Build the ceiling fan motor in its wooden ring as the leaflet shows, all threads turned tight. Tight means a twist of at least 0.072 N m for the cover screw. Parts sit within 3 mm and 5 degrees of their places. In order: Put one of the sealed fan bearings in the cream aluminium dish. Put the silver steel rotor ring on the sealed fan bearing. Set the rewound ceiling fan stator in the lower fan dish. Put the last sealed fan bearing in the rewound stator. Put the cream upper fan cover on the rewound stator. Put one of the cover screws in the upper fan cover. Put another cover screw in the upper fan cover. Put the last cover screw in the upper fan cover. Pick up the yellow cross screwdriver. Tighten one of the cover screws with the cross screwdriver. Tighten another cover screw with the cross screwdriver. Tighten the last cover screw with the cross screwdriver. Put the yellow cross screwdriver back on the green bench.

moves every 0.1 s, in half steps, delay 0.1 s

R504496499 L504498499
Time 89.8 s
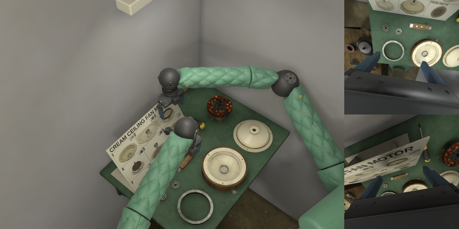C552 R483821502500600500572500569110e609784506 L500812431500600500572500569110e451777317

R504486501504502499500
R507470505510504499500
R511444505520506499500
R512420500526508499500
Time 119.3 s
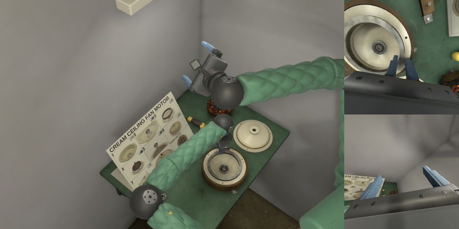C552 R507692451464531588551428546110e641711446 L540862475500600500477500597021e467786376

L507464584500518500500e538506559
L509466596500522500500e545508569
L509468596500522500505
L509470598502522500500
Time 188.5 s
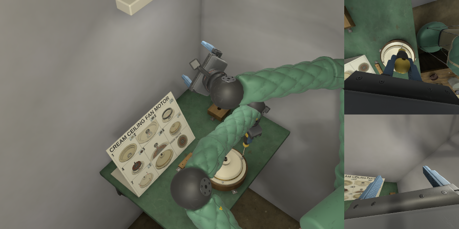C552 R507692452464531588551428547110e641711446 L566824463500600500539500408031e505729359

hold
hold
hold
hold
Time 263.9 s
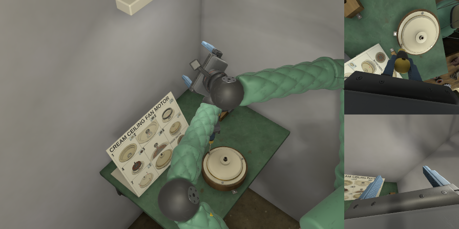C552 R507692451464531588551428547110e641711446 L527825470500600500535500406031e499729352

L502512498500486500500
L500510498500542500500
L502504498500586500500
L500502498500606500500e429564512
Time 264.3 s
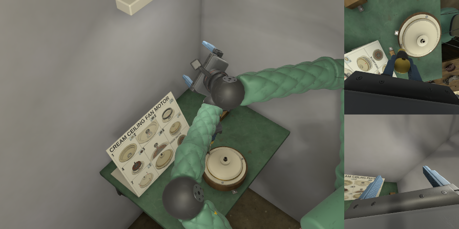C552 R508692452464531588551428547110e640711446 L527826470499600500513500401031e495733353

L499502496500610498500
L501502496500610498500e435566513
L501502496500612500500
L501502496500612500500
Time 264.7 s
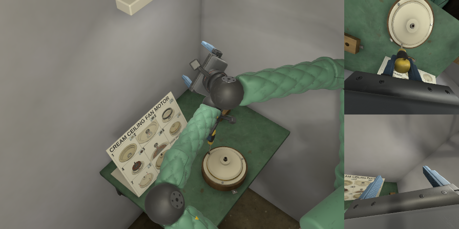C552 R507692452464531588551428547110e641711446 L527826469499600500436500423031e483744354

L499502496500612500500e448568515
L500502498498612500500
L500502498498612500500e458564518
L500502498500610500500
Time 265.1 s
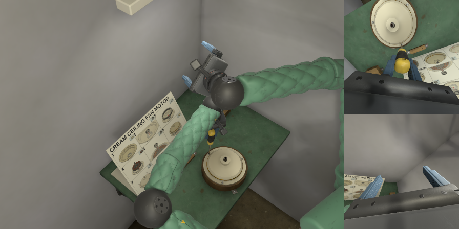C552 R507692452464531588551428547110e641711446 L527826469499600500400499495031e473756356

L499502496500610500500e464562517
L500502498498610500500
L500502498498610500500e472558518
L500502498498612500500
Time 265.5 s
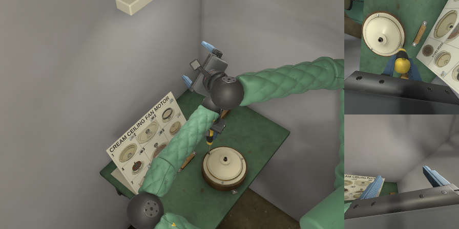C552 R507692451464531588551428547110e641711446 L527826469500600501428499569031e467767358

L500502498500612500500e476556517
L500502500498610500500
L500502500498610500500
L500502500500610500500e482554519
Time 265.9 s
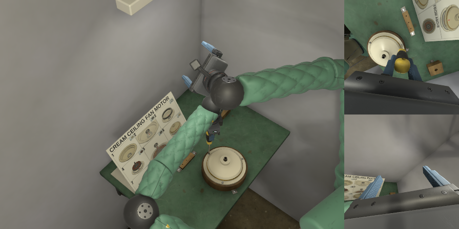C552 R507692451464531588551428547110e641711446 L526826469499600500502500600031e463777361

L500502500500612500500
L500502500500610500500e486550518
L500502500500610500500
L502502500500612500500e488548518
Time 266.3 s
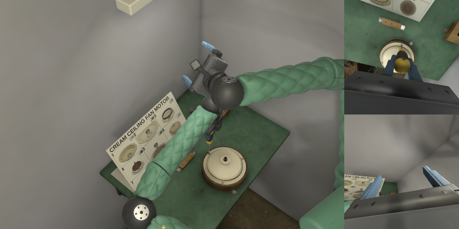C552 R507692451464531588551428547110e641711446 L526826469500600500574500567031e460785363

L502502500500606500500
L502502500500566500500
L502502498500524500500
hold
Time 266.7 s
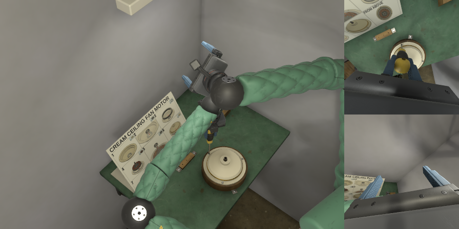C552 R507692451464531588551428547110e641711446 L526826469500600501597500523031e459790365

hold
L500494500
L500486500498494500500
L500486498500456500500e506484499
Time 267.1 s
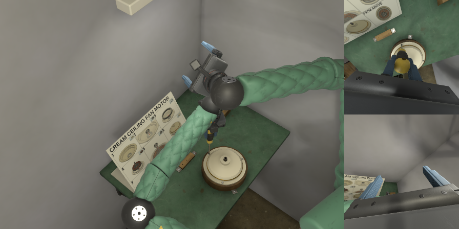C552 R507692452464531588551428547110e641711446 L526825470500600500596500529031e459790365

L502492498500414500500e507472491
L503494496500396500500e507472491
L504496497502392500500
L502496498502392500500e509470493
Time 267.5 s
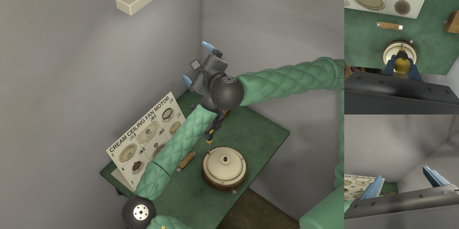C552 R507692451464531588551428546110e641711446 L526825469500600500548500588031e461782362

L500496500500388500500
L502496498500390500500e515464494
L504498497500392500500
L504496497502394500500e517464494
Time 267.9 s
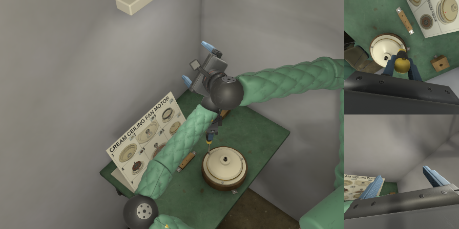C552 R507692451464531588551428547110e641711446 L526825469500600500478500598031e464773360

L504496499502390500500
L504496499500390500500e522462495
L504496499500392500500
L504496499500392500500e526458497
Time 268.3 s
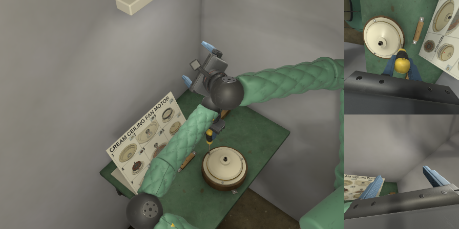C552 R507692451464531588551428547110e641711446 L526825469500600500413500550031e469763357

L504496499500392500500
L504496497500390500500
L504496497500392500500e532458498
L502496500502390500500
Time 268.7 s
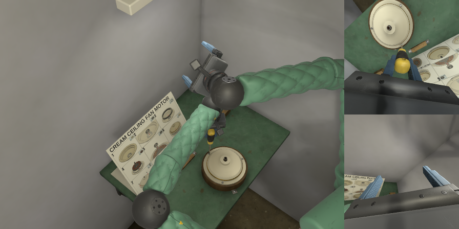C552 R507692451464531588551428547110e641711446 L527825469500600500405500470031e476752355

L502496502500392502500e543454502
L504496501500394500500
L504496501500392500500e547454504
L502498500500390500500
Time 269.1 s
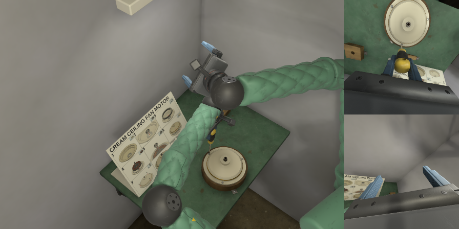C552 R507692451464531588551428547110e641711446 L527825469500600500456500410031e486741353

L502496500500390500500
L502496500500392500500e562454508
L500498500500398500500
L502504500500438500500
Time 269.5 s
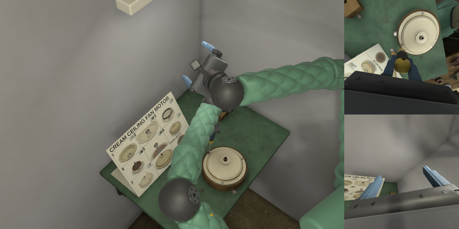C552 R507692451464531588551428547110e641711446 L527825470500600500535500406031e500729352

L502512498500484500500
L500510498500542502500
L502504498500588500500
L499502496500608498500
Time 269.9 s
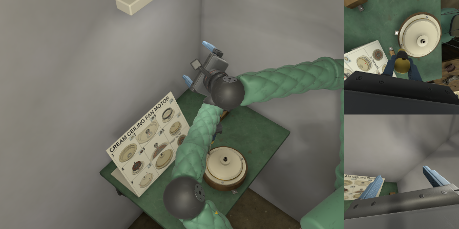C552 R508692452464531588551428547110e640711446 L527827470499600500513500401031e496733353

L499502496500612498500e429566510
L501502496500612498500
L501502496500610500500
L501502496500610500500e444566516
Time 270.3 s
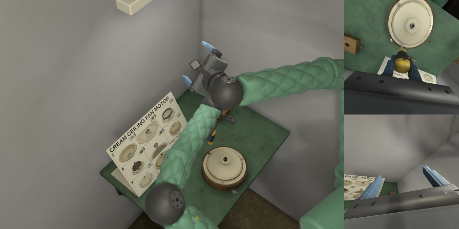C552 R507692452464531588551428547110e641711446 L527827469499600500437500423031e483745354

L500502498500612500500
L500502498500612500500e454566518
L500502498500610498500
L500502498500612500500e460564517
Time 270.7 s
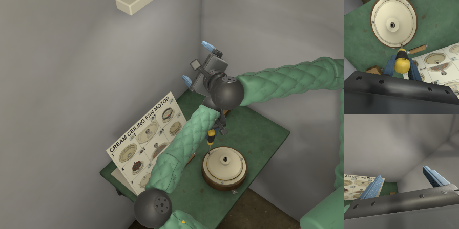C552 R507692452464531588551428547110e641711446 L527827469499600501400500494031e473756356

L500502498500612500500
L500502498500614500500e466562519
L500502498500612500500
L500502498500608500500e474558518
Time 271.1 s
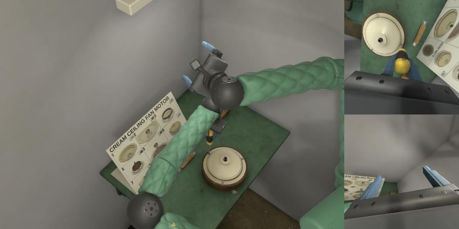C552 R507692451464531588551428547110e641711446 L526827469500600501428499570031e467767358

L500502498498610500500
L500502500498610500500e480552519
L500502500498612500500
L502502500500608500500
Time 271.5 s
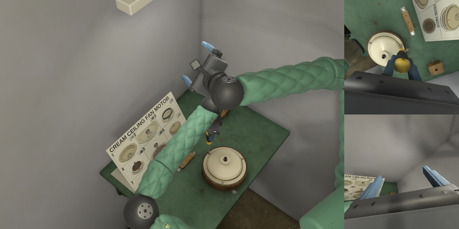C552 R507692451464531588551428547110e641711446 L526827469500600500502500600031e463776361

L502502498500610500500e482554517
L500502500500610500500
L500502500500612500500e486552518
L502502500500610500500
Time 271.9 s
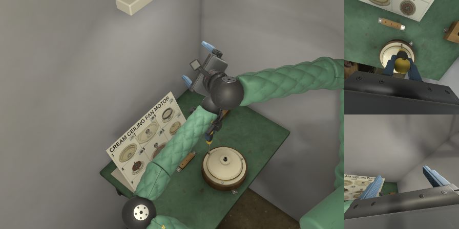C552 R507692451464531588551428547110e641711446 L526827469500600501582500558031e460785363

L502502500500602500500e492542517
L502502500500564500500
hold
hold
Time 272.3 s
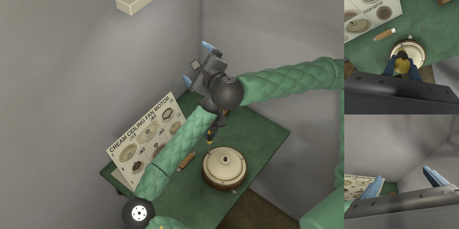C552 R507692451464531588551428547110e641711446 L526827469500600501597500523031e459790365

hold
L500494500
L500486500500494500500
L502486498500456500500
L503490496500414500500e507474493
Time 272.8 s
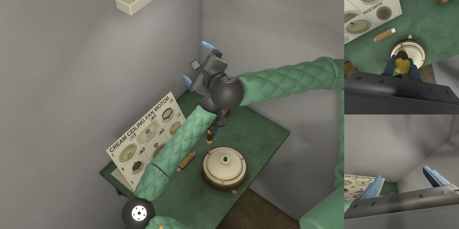C552 R507692452464531588551428547110e641711446 L526825470500600500593500536031e460788365

L503494496500394500500e509468491
L502496498500390500500
L502498500500392500500e509470493
L500496500502392500500
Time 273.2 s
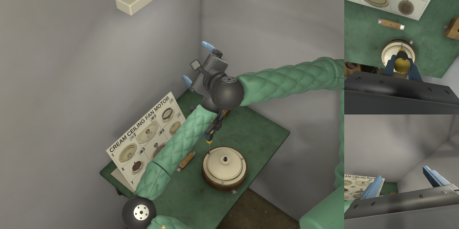C552 R507692451464531588551428546110e641711446 L526825469500600500538500593031e462780362

L502496498502392500500e513466492
L504498497500390500500
L504496497500392500500e518464496
L504496497500392500500
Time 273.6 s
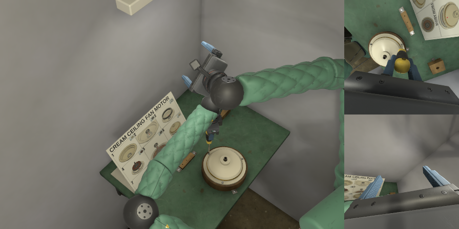C552 R507692451464531588551428546110e641711446 L526825469500600500467500594031e465771359

L504496499500392500500e522462495
L504496499500390500500
L504496499502390500500e526458497
L504496499502390500500
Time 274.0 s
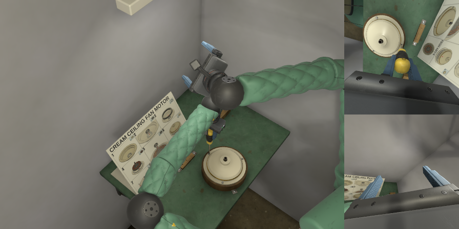C552 R507692451464531588551428547110e641711446 L526825469500600500409500541031e471760356

L504496499500392500500e532456500
L504496499500392500500
L502496500500390500500
L502496500500390500500e541454503
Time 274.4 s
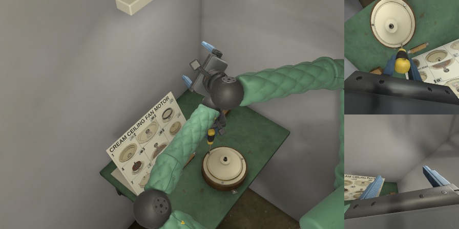C552 R507692451464531588551428547110e641711446 L527825469500600501408500461031e478750354

L502496500500392500500
L504496499500392500500
L504496499500392500500e553454507
L502496500500390500500
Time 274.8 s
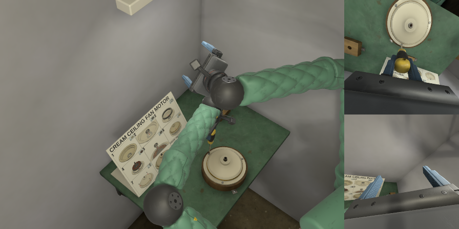C552 R507692451464531588551428547110e641711446 L527825469500600500466500406031e489738353

L502496500500390500500
L500498500500400500500
L500504500500438500500
L500512500500486500500
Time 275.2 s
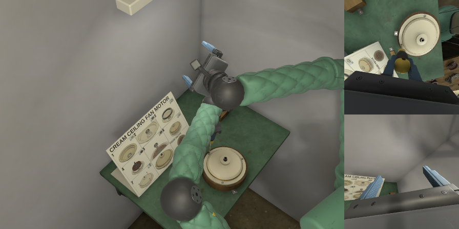C552 R508692451464531588551428547110e641711446 L527825469500600500540500409031e500728352

L502510498500542502500e472528516
L502504498500586500500e445548511
L502502498500606500500
L501502496500610500500
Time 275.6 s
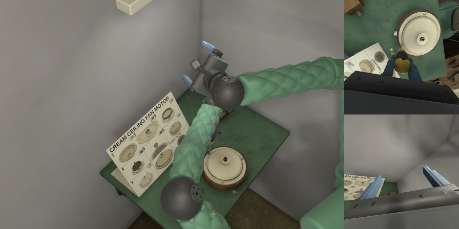C552 R508692452464531588551428547110e640711446 L527827470499600500502500400031e492735353

L501502496500610500500
L499502496500610498500e437568512
L499502496500612498500
L501502496500612500500
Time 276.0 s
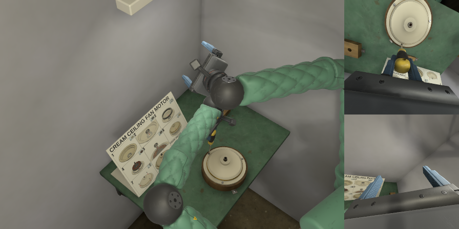C552 R507692452464531588551428547110e641711446 L527827469499600500422500438031e480748354

L502502498500610500500e454564518
L500502498498612500500
L500502498498610500500e462562517
L500502498500610500500
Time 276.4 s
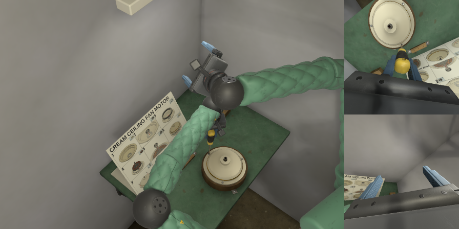C552 R507692451464531588551428547110e641711446 L527827469499600500400499506031e472759356

L500502498500610500500e468560516
L500502498500612500500
L500502498500608500500e474558518
L500502498498610500500
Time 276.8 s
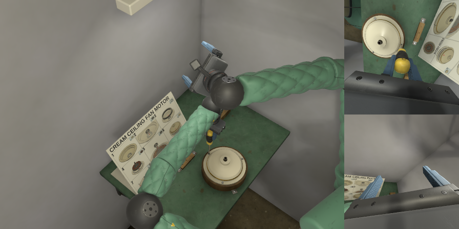C552 R507692451464531588551428547110e641711446 L526827469500600501436499577031e466769358

L500502500498608500500e478554517
L500502500498610500500
L502502500500612500500e482552519
L502502500500612500500
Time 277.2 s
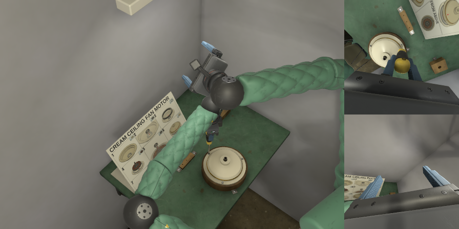C552 R507692451464531588551428547110e641711446 L526827469500600500522500597031e462779361

L502502500500612500500e486550518
L500502500500610500500
L502502500500608500500
L502502500500604500500e490544515
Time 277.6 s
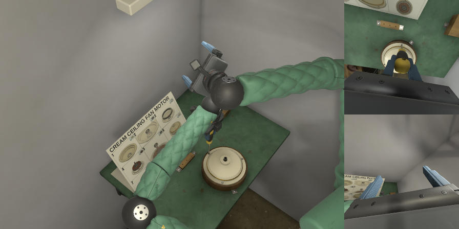C552 R507692451464531588551428547110e641711446 L526827469500600500582500558031e460788364

L502502500500564500500
L502502498500524500500
hold
hold
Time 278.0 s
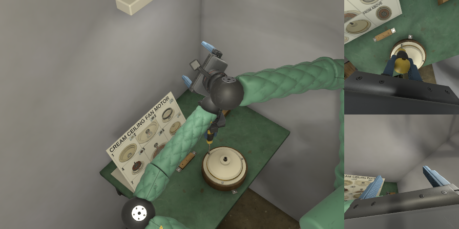C552 R507692451464531588551428547110e641711446 L526827469500600501597500522031e459790365

L502494500
L502486500500492500500
L502486498500454500500
L502490498500414500500e505476491
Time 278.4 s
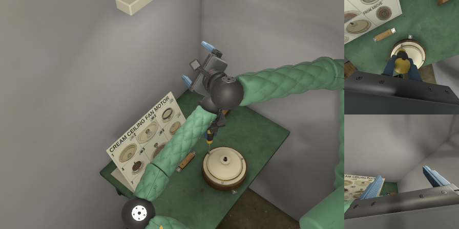C552 R507692452464531588551428547110e641711446 L526826470500600500593500536031e460788365

L502494498500394500500e509468491
L502496498500392500500
L502498498500392500500e509470493
L502496498502390500500
